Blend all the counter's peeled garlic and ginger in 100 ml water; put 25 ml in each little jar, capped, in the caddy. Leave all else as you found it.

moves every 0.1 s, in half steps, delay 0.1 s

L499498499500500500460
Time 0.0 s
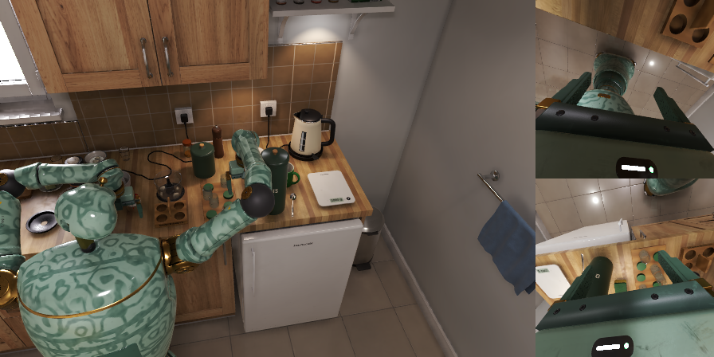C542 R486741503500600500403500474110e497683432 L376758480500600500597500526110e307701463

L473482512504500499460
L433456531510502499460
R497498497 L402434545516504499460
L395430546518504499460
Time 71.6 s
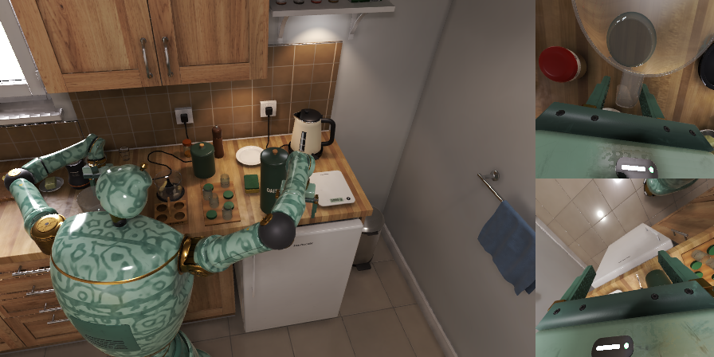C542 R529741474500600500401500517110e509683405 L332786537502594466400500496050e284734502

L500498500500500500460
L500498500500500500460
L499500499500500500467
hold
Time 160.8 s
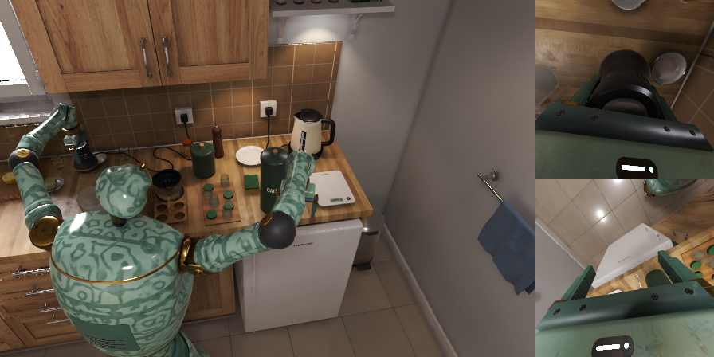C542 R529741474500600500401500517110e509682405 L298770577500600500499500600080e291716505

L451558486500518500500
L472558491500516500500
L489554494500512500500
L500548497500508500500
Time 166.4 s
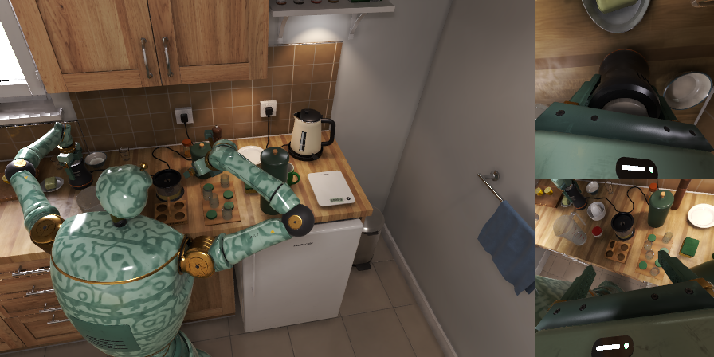C542 R446717504455571555577500563106e525700433 L291789575499600499513501599091e287725504

R429580577500498500460e478500604
R429580574501498501460 L499494501
R431576570501500501460 L500446497
R431578570501500501464 L504400496500498500500
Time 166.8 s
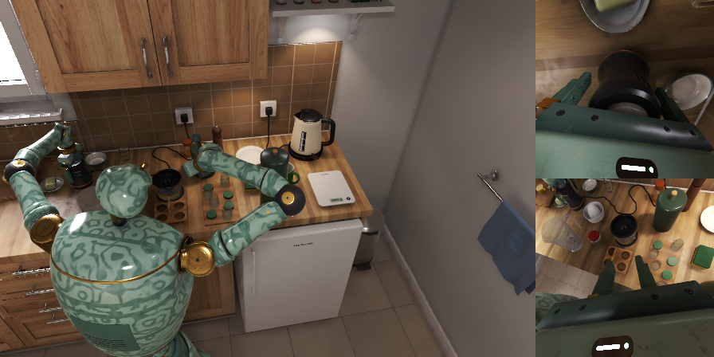C542 R431733520456571554577500564026e518699454 L291787575500600500513500599110e287724503

R431578570 L521384496500492500500
R431580572 L545394495500484500500
R431578572500500503500 L582430496499476499500
R431578572e433528587 L610470493499472499500
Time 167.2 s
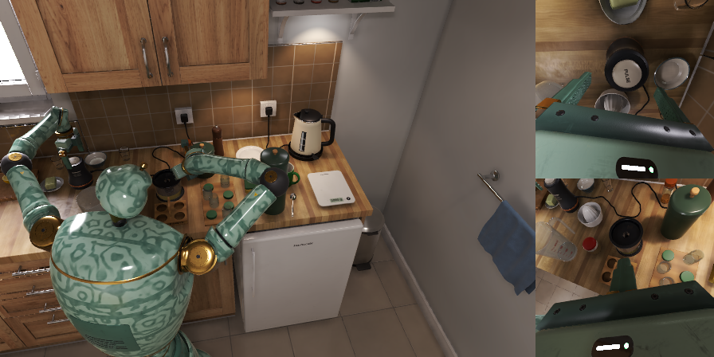C542 R417749534455571554577500564000e506701473 L300766575500600501502499600110e290714503

R432580574e431534581 L627494494499470499500
R432580574e427542577 L629500492499470499500
R432580571 L632500492499468499500
R438578565 L629500492499468499500
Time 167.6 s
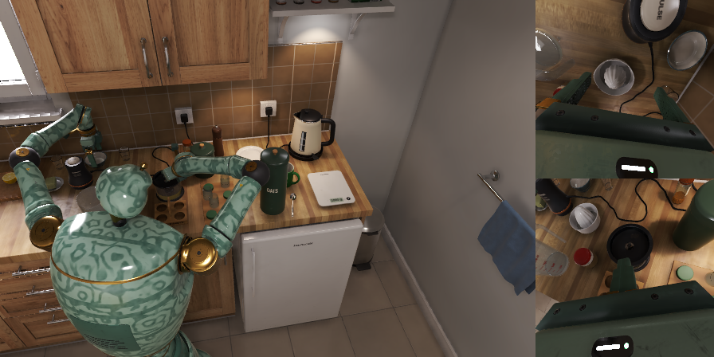C542 R404766550455571554577500564000e491709489 L326766574500600500480500598110e297712508

R463550542501500501500 L629500492499470499500
R486520517 L629502492500470500500
L630502491500470500500
L630504491501470499500
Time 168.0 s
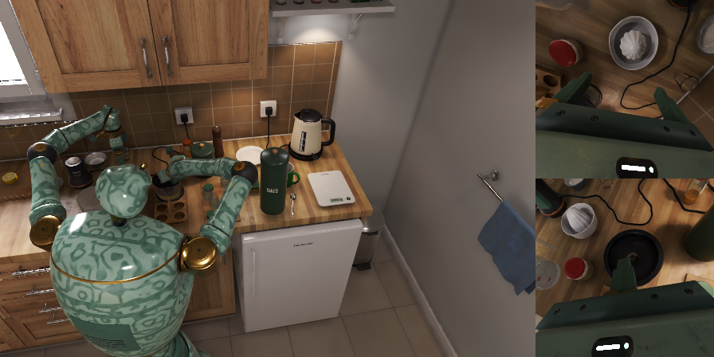C542 R399772555455571554577500564000e485714494 L353766573499600500459500591110e312712514

L627506494500470497500
L623514495500470497500
L610530493501472499500
L593542493500478500500
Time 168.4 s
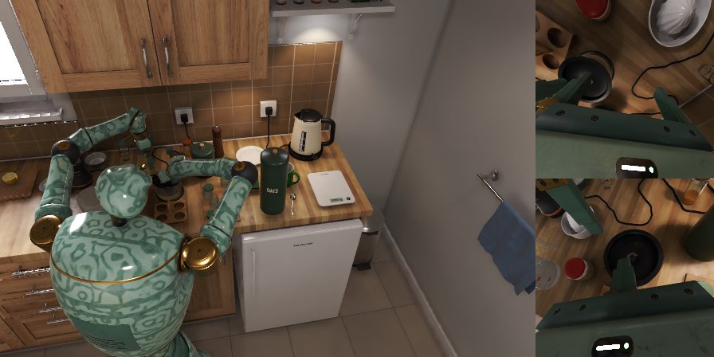C542 R399773555455571554577500564000e485714494 L378769572500600500441500581110e329714519

L552532497500486500500
L517512500
hold
hold
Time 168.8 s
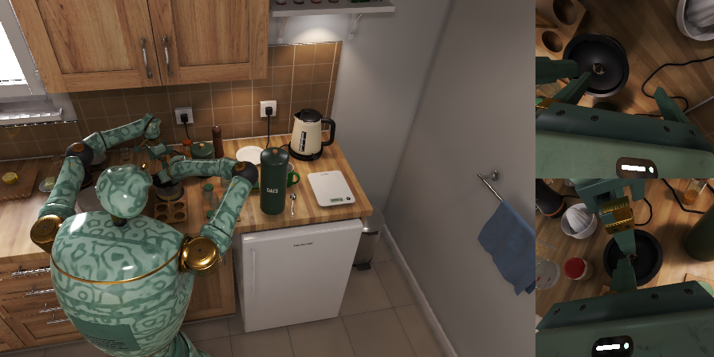C542 R399773555455571554577500564000e485714494 L385774572499600500436500577110e335717520

hold
hold
hold
hold
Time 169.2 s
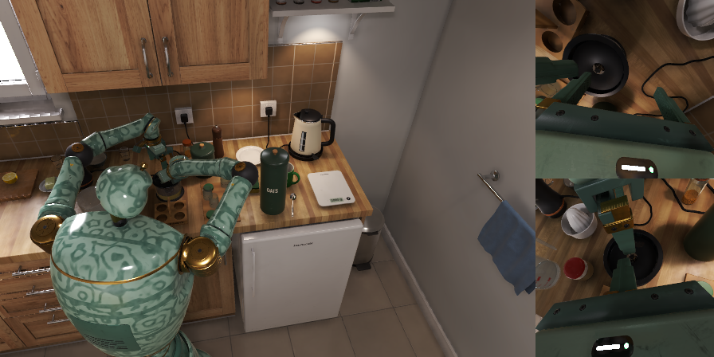C542 R399773555455571554577500564000e485714494 L385774572499600500436500577110e335717520

hold
L501498499500500500460
L501498499500500500460
L500498497500500500460
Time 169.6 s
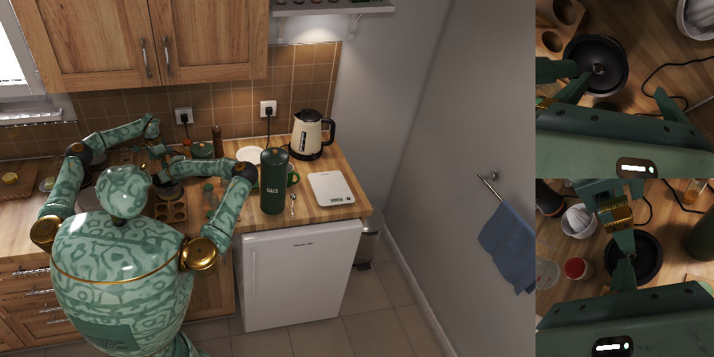C542 R399773555455571554577500564000e485714494 L385774572499600500436500577081e335717520

L499498499500500500460
L499500499500500500460
L500500500500500500486
hold
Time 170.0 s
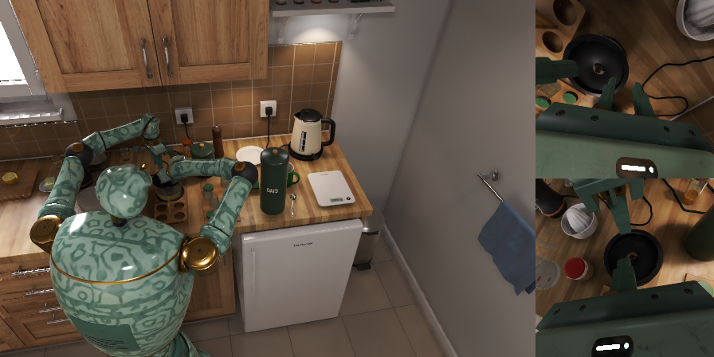C542 R399773555455571554577500564000e485714494 L385774572499600500436500577028e335717520

hold
L500502497
L499520499
R499502501 L496538501
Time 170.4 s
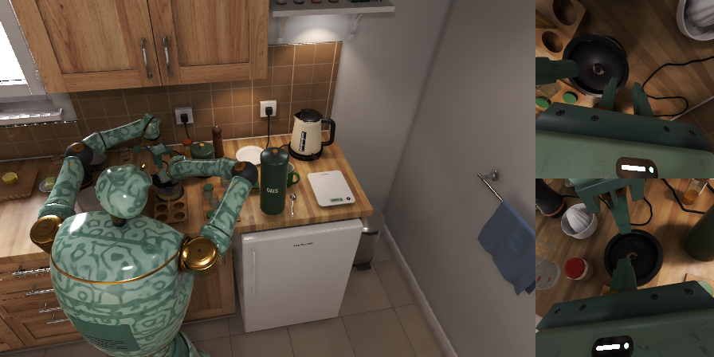C542 R399773555455571554577500564000e485714494 L385775572499600500436500577028e335718520

R495514518 L497544503
R489526535 L499536501
R488530537 L500530500
R491526528 L499522499
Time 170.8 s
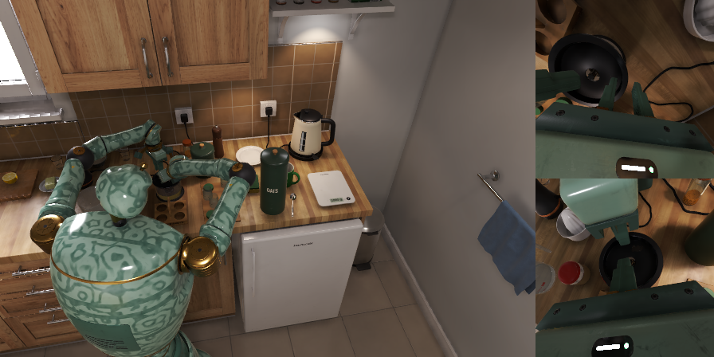C542 R397777561455571554577500564000e482718496 L385783572499600500436500577028e334723521

R495520515
R497516506 L500502497
R497514500
R499514499 L500500500
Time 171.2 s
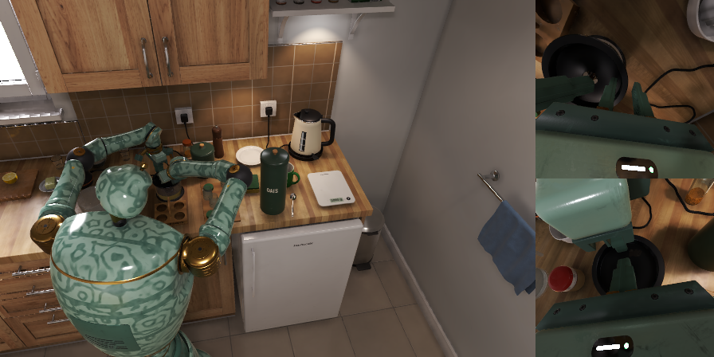C542 R396780563455570555577500564000e480721497 L385785572499600500436500577028e334723521

R501516499
hold
hold
hold
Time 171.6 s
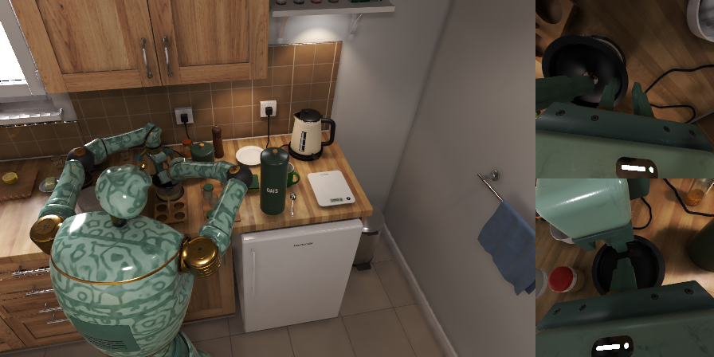C542 R396780563454570555577500564000e480721497 L385785572499600500436500577028e334724521

hold
hold
hold
L500500503
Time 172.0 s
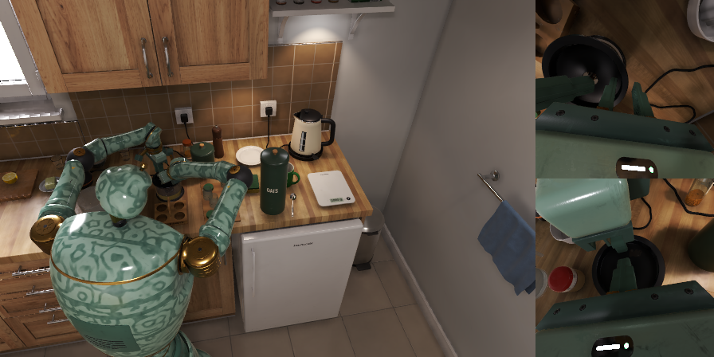C542 R396780563454570555577500564000e480722497 L385785572499600500436500577028e334724521

hold
hold
hold
R499516501 L501500501500500500473
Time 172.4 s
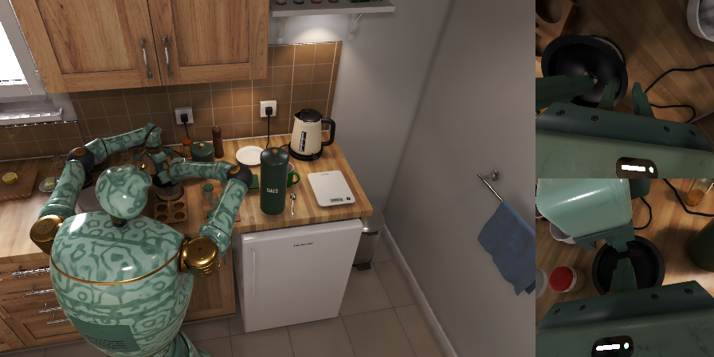C542 R396780563454570555577500564000e480722497 L385785572499600500436500577028e334724521

R496516504
hold
L497500503
hold
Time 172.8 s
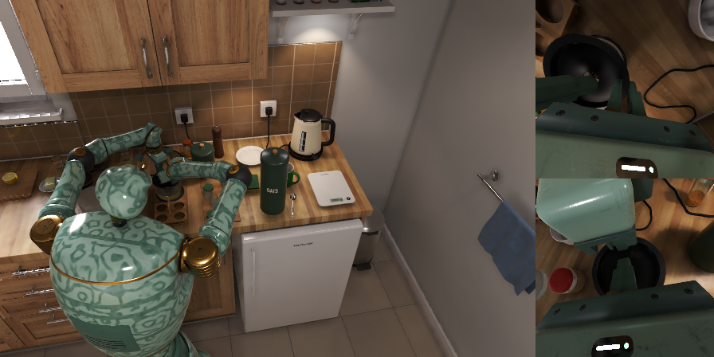C542 R396780564454570555577500564000e480722498 L385785572500600499436500577011e335724521

hold
L497496503
L497492503
L497488503
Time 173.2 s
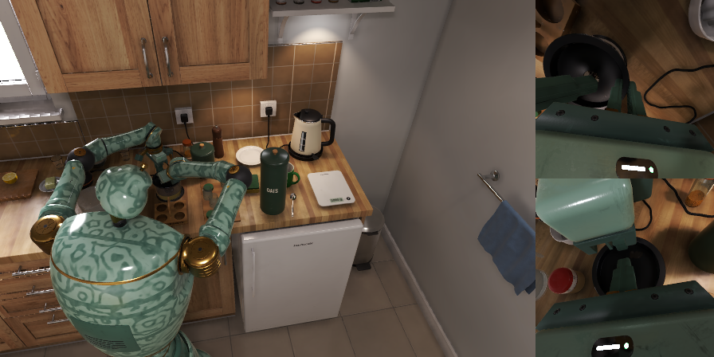C542 R396780564454570555577500564000e480722498 L385785572500600499436501577011e334724521

L497484503
L497480503
L499490501
L499492501
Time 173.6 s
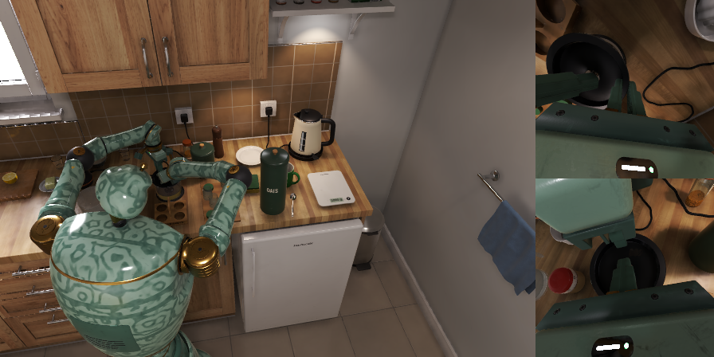C542 R396780564454570555577500564000e480722498 L385782572500600500436500577010e335722521

L499490501
hold
hold
hold
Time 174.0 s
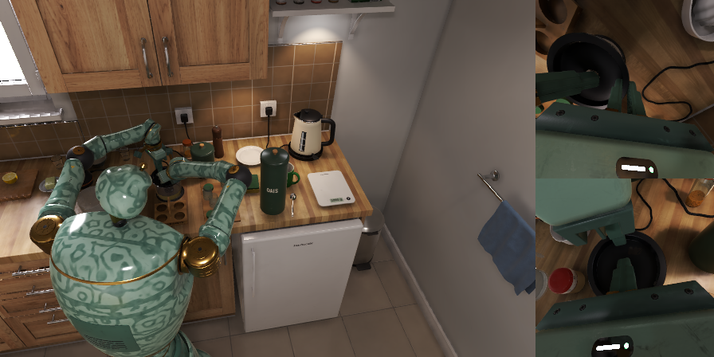C542 R396780564454570555577500564000e480722498 L385781572499600500436500577010e335721521

hold
hold
hold
hold
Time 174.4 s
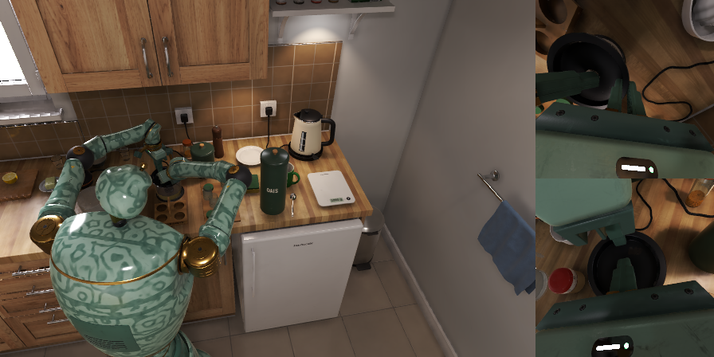C542 R396780564454570555577500564000e480722498 L385781572499600500436500577010e335721521

hold
hold
hold
R514490483
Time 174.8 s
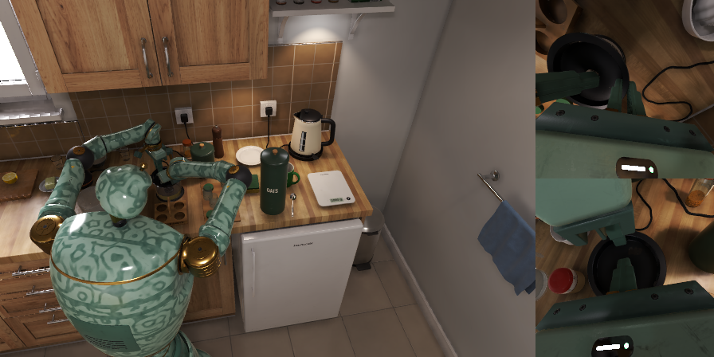C542 R396780564454570555577500564000e480722498 L385781572499600500436500577010e335721521

R527466468
R535440461
R533434457
R530438460497502500500
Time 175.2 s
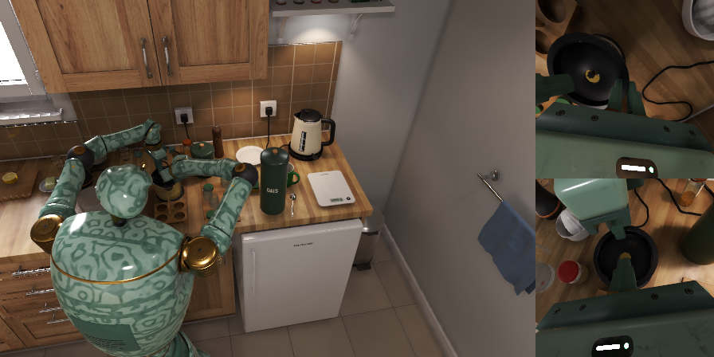C542 R402771557455570555577500564000e487714493 L385781572499600500436500577010e335721521

R527448465494504500500
R523462475484510501500
R516476482476516501500 L499492499
R510486487470520501500 L499460499
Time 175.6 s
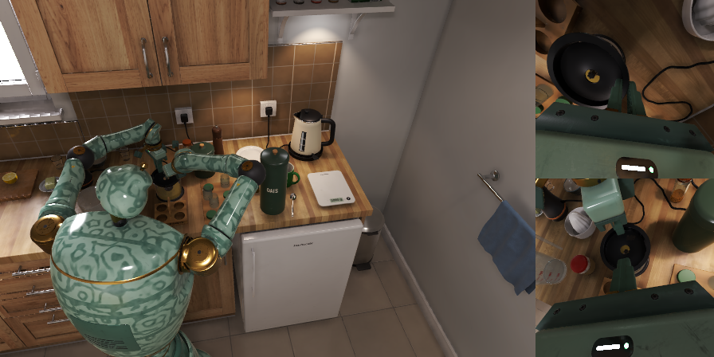C542 R407763551458575551581507558000e491707488 L385780572499600500436500577010e335721521

R510490490470522501500 L490426498
R510496496472524500500 L463426499500496500500
R506504503475524500500e470484507 L432450502500494500500
R498512510473524498500 L409474504499492499500
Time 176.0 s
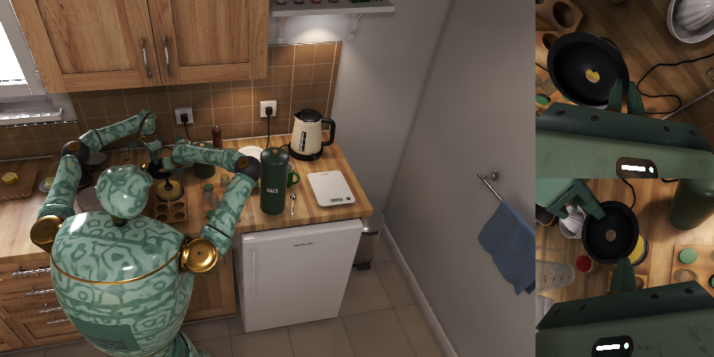C542 R408762551465584541589517541000e486703489 L378768573500600500434499575010e330714519

R497516511473524498500 L401484507499492499500
R497516508475526497500 L401488507500492500500
R500516506476526495500 L402488503501492501500
R498514507476526495500 L401488498500492503500
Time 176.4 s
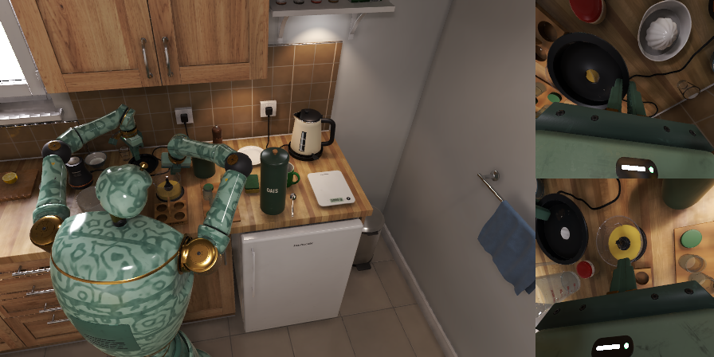C542 R408765553473591530595522520000e478703492 L357765574500600501430500572010e315712515

R497516508476526495500 L398490495499492501500
R497516508477526494500 L401492490500494500500
R498516507479528493500 L404492484500492500500
R498514507479528493500 L404494476500492500500
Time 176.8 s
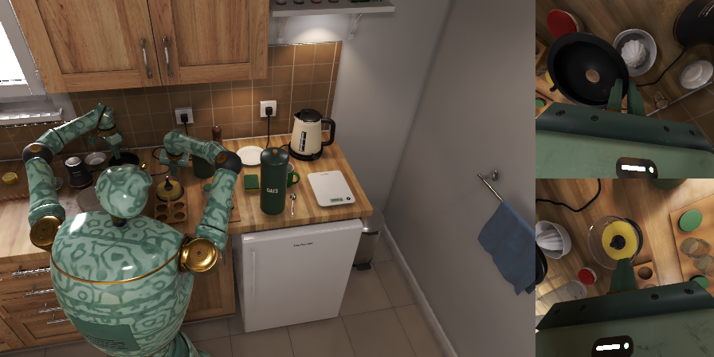C542 R407768555481596519598519498000e469705495 L337763572500600501426500568010e301712509

R498514507479528493500e457524516 L404496473499492501500
R500516506480528491500e459530518 L404498467499492501500
R501518504482528490500e459534518 L409498463500492500500
R500528503485524490500e466540514 L407498462500492500500
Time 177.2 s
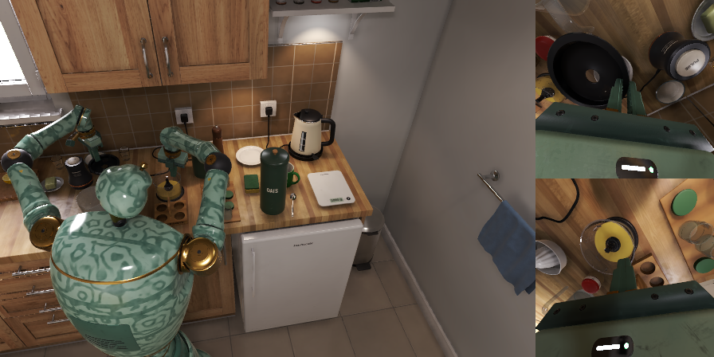C542 R407772556490599507596512476000e460710498 L317763565500600501423499563010e287713500

R499534501489518494500e477540514 L409500460499492501500
R500526500494510497500 L412504457499492501500
L415510455500494500500
L416518450500492500500
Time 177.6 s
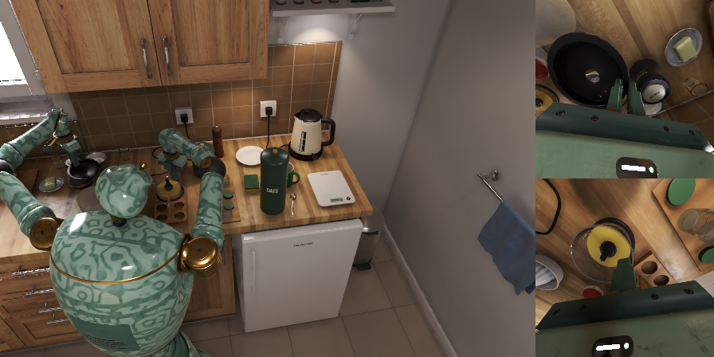C542 R407777556493600502594507467000e457716500 L299764557500600501419500559010e275716488

L420528446499492501500
R501498499 L426538444499492501500
L434544444499492501500
L442550442500492500500
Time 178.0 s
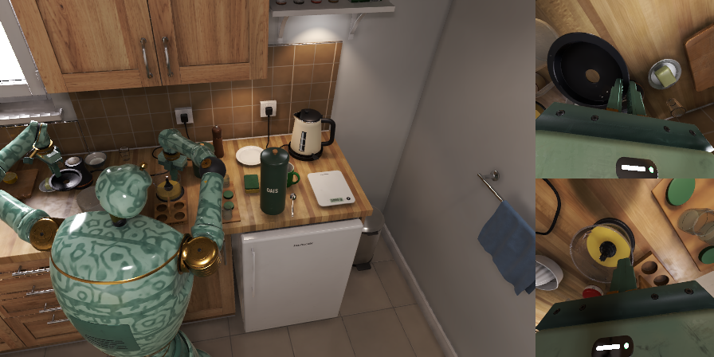C542 R407777556493600502594507467000e457715500 L283771545500600500416499554010e266724476

L444556440499492499500
L446558438499492499500
L446558438499492501500
L447558440499494501500
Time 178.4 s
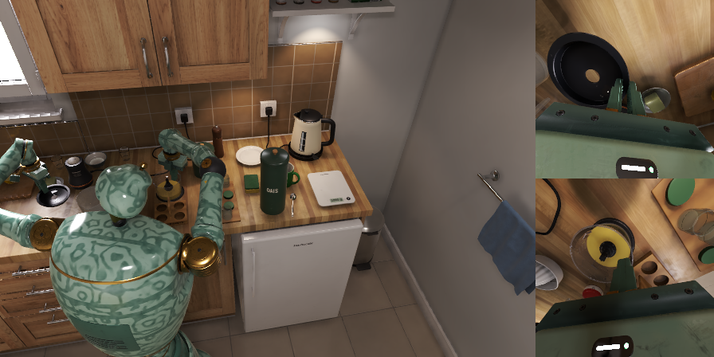C542 R407777556493600502594507467000e457715500 L272783533500600500413500550010e260736462

L449558441500492500500
L451562444500492500500
L458564451500492500500
L474562470
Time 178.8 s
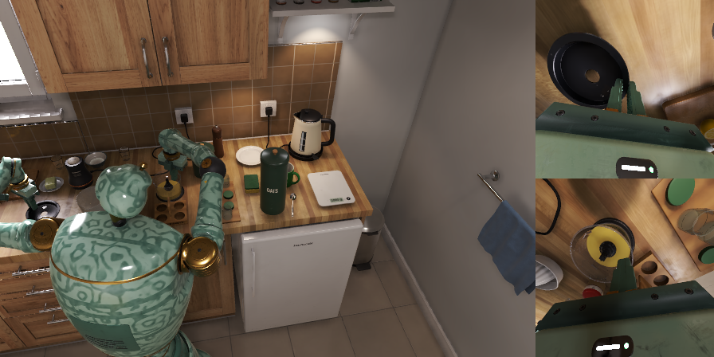C542 R407777556493600502594507467000e457715500 L262796521500600500411500545010e259746449

L490552490
L499528499e499494499
L500512500
hold
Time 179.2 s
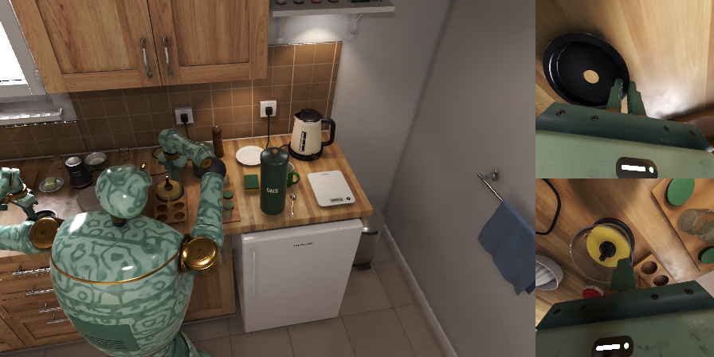C542 R407777556493600502594507467000e457716500 L261803520501600500410501544011e259746448

hold
hold
hold
hold
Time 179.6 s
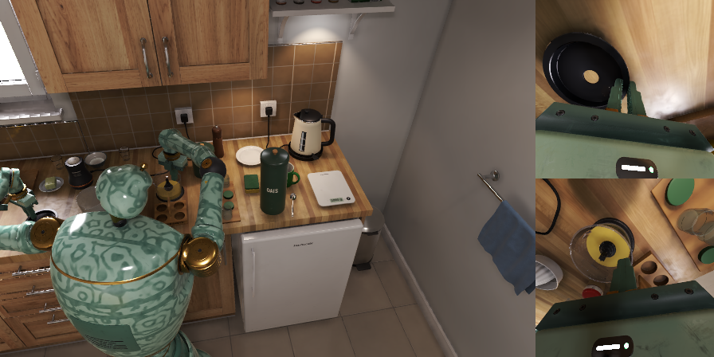C542 R407777556493600502594507467000e457716500 L261803520501600500410501544011e259746448

hold
hold
hold
hold
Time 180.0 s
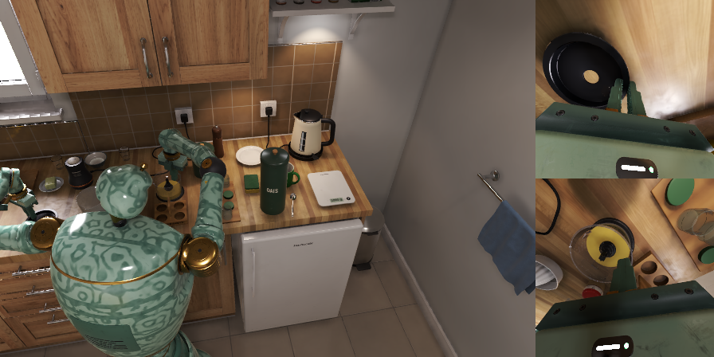C542 R407777556493600502594507467000e457716500 L261803520501600500410501544011e259746448

R504500501500500500535
R510502504
R514506506e514516503
R513514504e515522505
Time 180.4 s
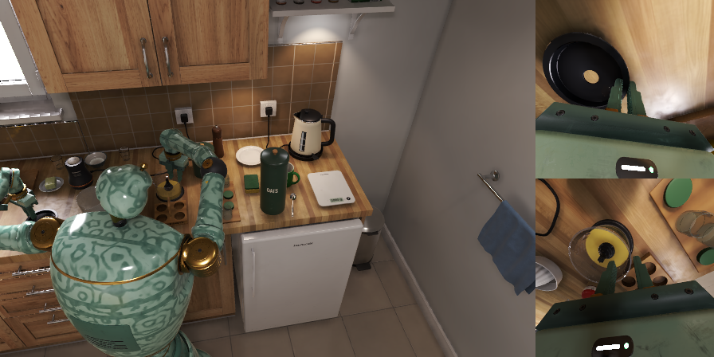C542 R409777557493600502594507468035e459717500 L261803520501600500410501544011e259746448

R508540503
R503560500
R500556500
R500536500
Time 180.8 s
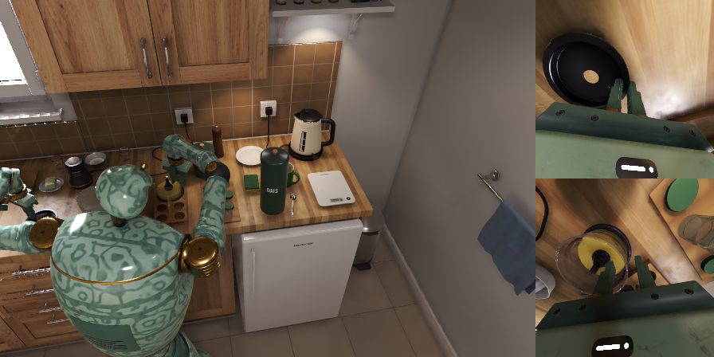C542 R410787557493600502594507468035e460723502 L261803520501600500410501544011e259746448

hold
R499504499
hold
hold
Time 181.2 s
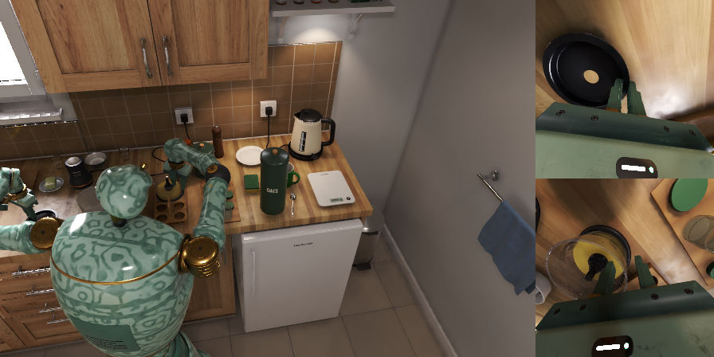C542 R410789557493600502594507467035e460724502 L261803520501600500410501544011e259746448

hold
hold
hold
hold
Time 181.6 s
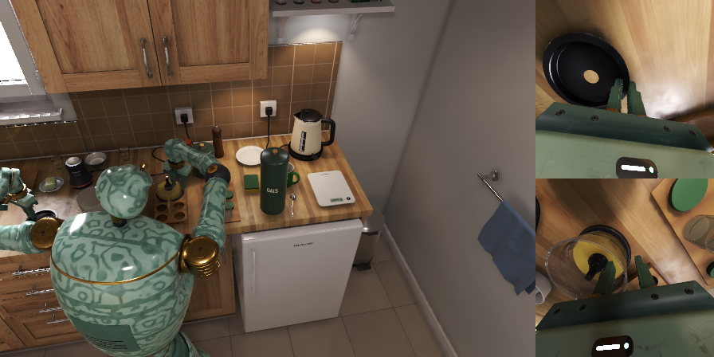C542 R410789557493600502594507467035e460724502 L261803520501600500410501544011e259746448

hold
R499500501500500500465 L500506500500500503516
hold
R500500500
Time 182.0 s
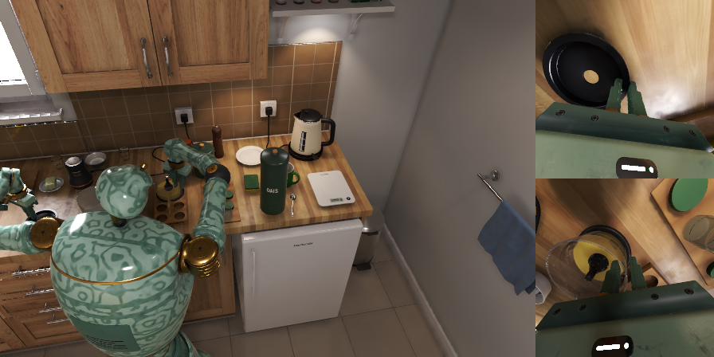C542 R410789557493600502594507467003e460725502 L261803520500600500410501544027e259746448

hold
hold
hold
L501498499
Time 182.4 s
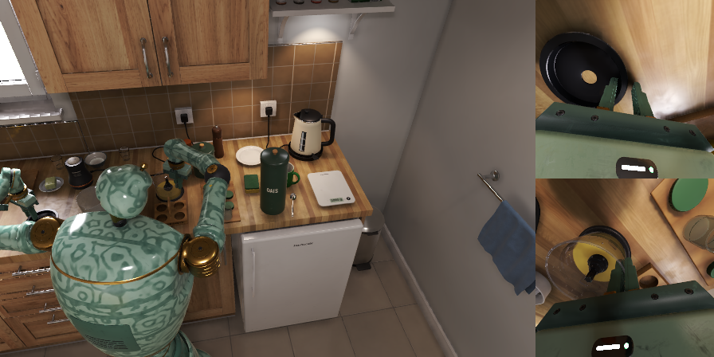C542 R410789557493600502594507467003e460725502 L261803520500600499410500544027e259746448

L511460500500494497500
R500494500 L527414502499486493500
R504464499503494497500 L558398505495476489500
R511428497507488493500 L588408510492466483500
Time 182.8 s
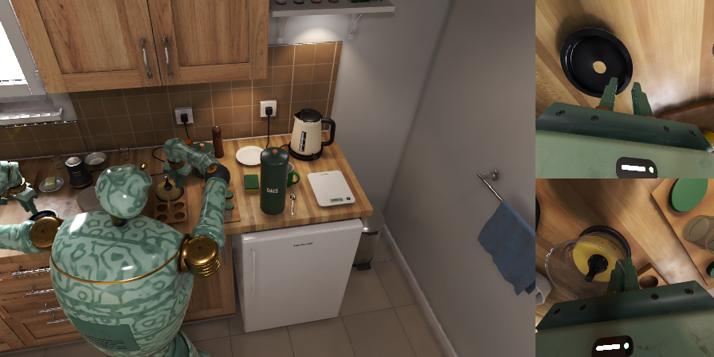C542 R410787557495600502595506469003e460723502 L267790520504600498407505535027e259743450

R531410495512478489500e524440485 L603418515490462481500
R551412490514470483500e539432479 L609418515488462481500
R564420488514466480500 L609418512486462483500
R568426487515464478500 L609420512486462483500
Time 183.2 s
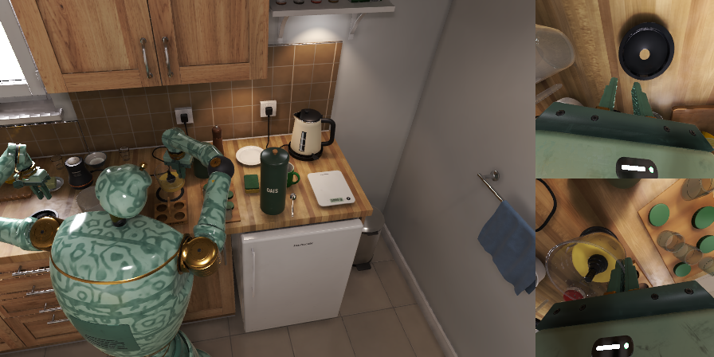C542 R419770556505599511599497488003e467711498 L288774524517598494402518508027e260737460

R572430486515464478500 L613426513483462483500
R578438483513464476500 L617438515483464483500
R587448483510464473500 L624450516482464484500e526456558
R592460480509466472500 L628462518480464483500e529456558
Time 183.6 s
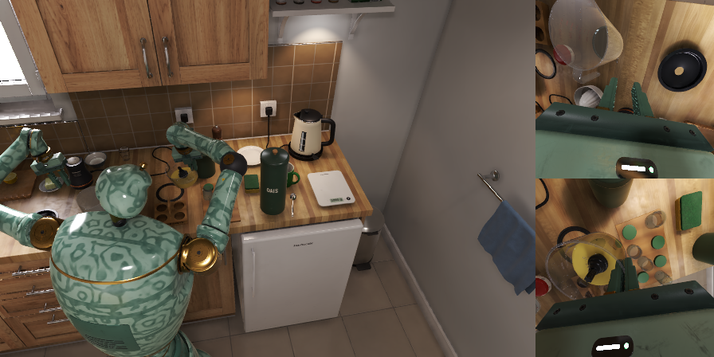C542 R435757552518596523597479513003e479703492 L311761527530595489406527480027e264728472

R597474479509468472500e570484460 L633476519479462484500e530462560
R598486478508468470500e573492460 L634488518479462484500e539472560
R601492478506468469500e574502459 L634494518476464484500e541480563
R601496478505468468500e571510459 L633494519476466484500e546484564
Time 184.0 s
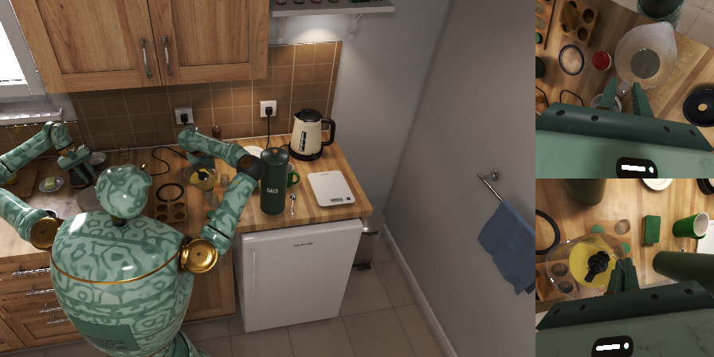C542 R455754548531589534584458533003e494701484 L338758532542589484418530452027e271721485

R599496479503470466500 L633496519475466485500e550490566
R598496478503472466500 L634500518475466485500e555494566
R592496478502474468500 L634504518473466487500e558496563
R582500479500478472500 L631506518473468487500
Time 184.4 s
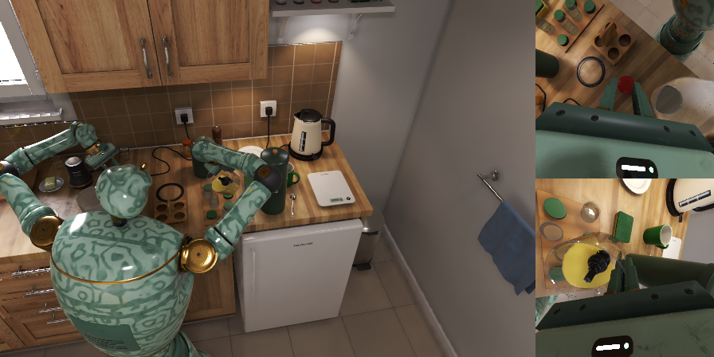C542 R475753544543579544563439547003e507705474 L365758536554582480434526429027e283719498

R555512485500484477500 L630510519471468487500
R527528493499492487500 L630516519469468488500
R506536497500496494500 L628520521469470488500
R499536499 L630522519469472488500
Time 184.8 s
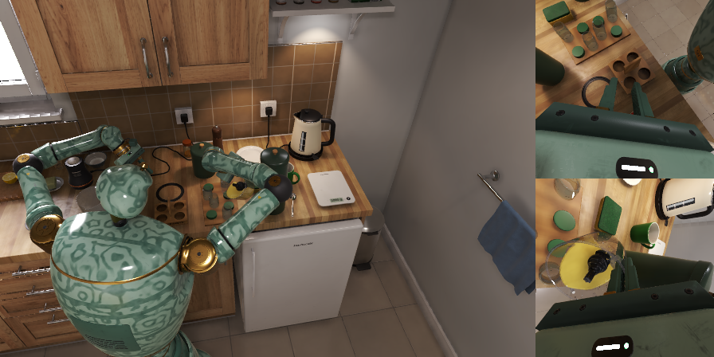C542 R483759542548573548552432552003e513710471 L391761540564573476453512412027e298722511

R500522497 L628522518468472490500
R500508497499500501500 L623522518468474490500
L583514511478482491500
hold
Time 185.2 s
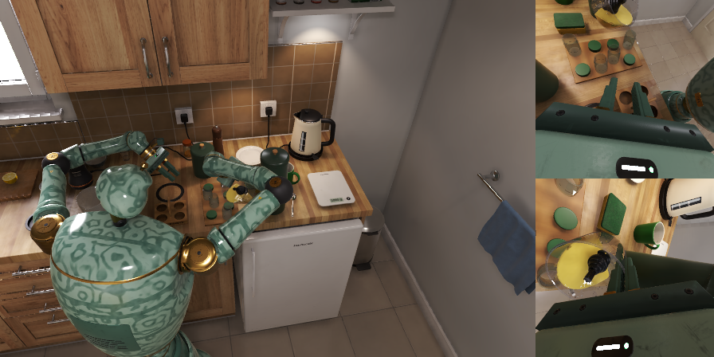C542 R484762542548574548552432552003e513711472 L415766544572564473469495405027e315729519

L503498500
hold
hold
hold
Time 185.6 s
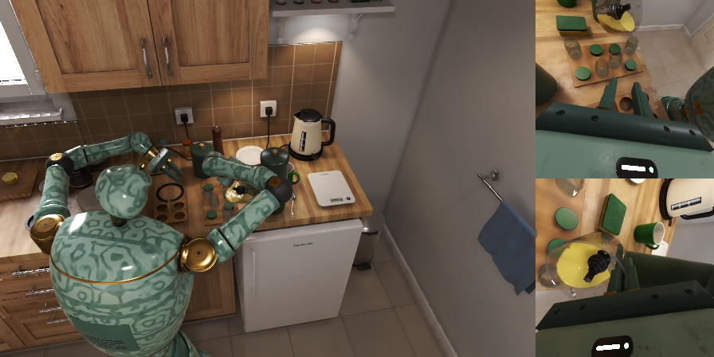C542 R483762542548574548552432552003e513711472 L415766544573563474470495405027e315729519

hold
hold
hold
hold
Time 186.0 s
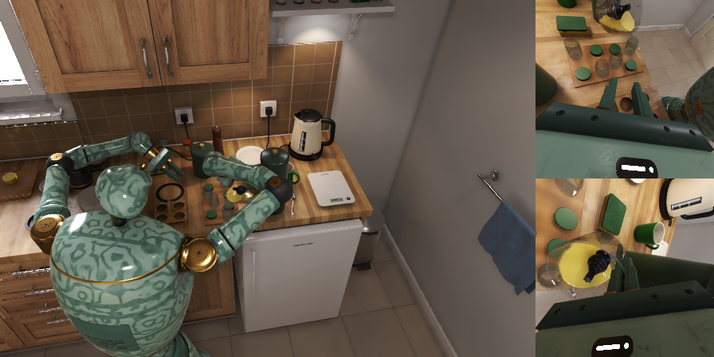C542 R483762542548574548552432552003e513711472 L415766544573563474470495405027e315729519

R499496499 L500498497
hold
hold
R499496496
